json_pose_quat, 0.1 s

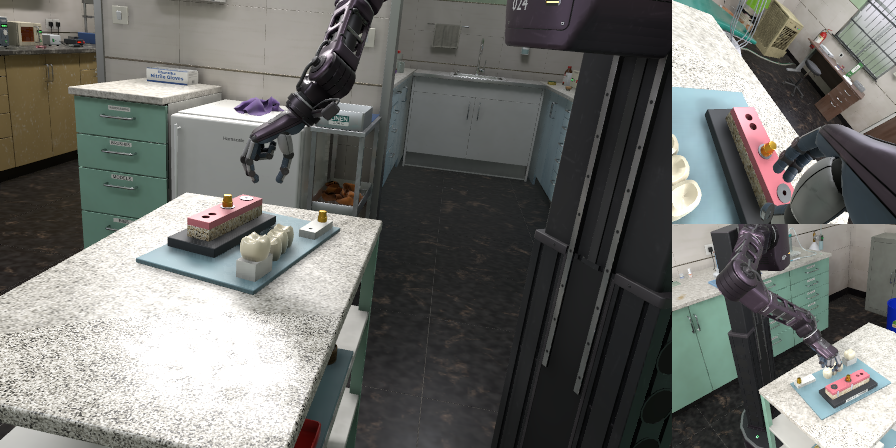R 370 -322 111, 2 -1 -100, 98 -18 2, 28, tips 12 19 104, 20 60 105, 5 60 105, -8 34 54, -18 33 48. Base. Camera 576 609 360, -32 -89 -32, -95 31 8
{"arm": {"position": [0.370, -0.322, 0.111], "rotation": [0.009, 0.767, 0.641, 0.005], "gripper": 0.028, "thumb": [0.012, 0.019, 0.104], "index": [0.020, 0.060, 0.105], "middle": [0.005, 0.060, 0.105], "ring": [-0.008, 0.034, 0.054], "little": [-0.018, 0.033, 0.048]}, "base": [0.000, 0.000, 0.000]}

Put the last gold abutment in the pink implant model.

{"arm": {"position": [0.338, -0.324, 0.110], "rotation": [0.011, 0.597, 0.802, 0.015], "ring": [-0.008, 0.034, 0.055], "little": [-0.017, 0.032, 0.049]}}
